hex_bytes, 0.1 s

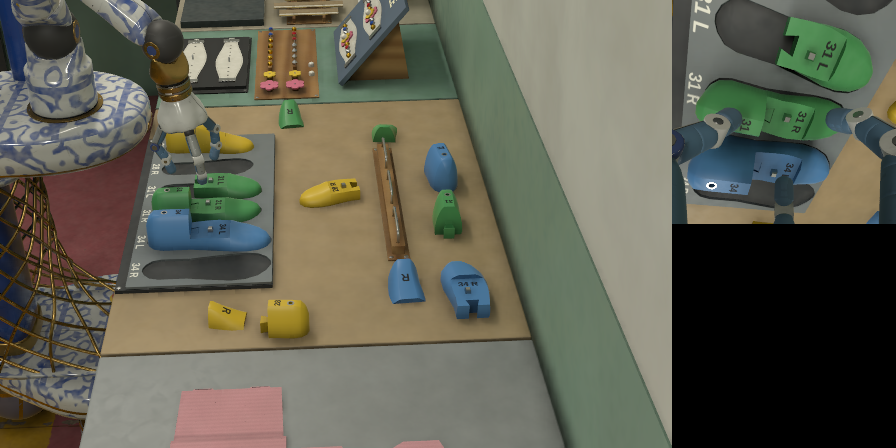R -277 964 1625, 13 99 1, 98 -13 -16, 77, tips 0 -47 147, 40 24 146, -40 23 147. Base. Camera 1078, -1 56 83, 100 2 0

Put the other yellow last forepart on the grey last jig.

8A092583F7AE8428E673C800800800800800800800800800800800800
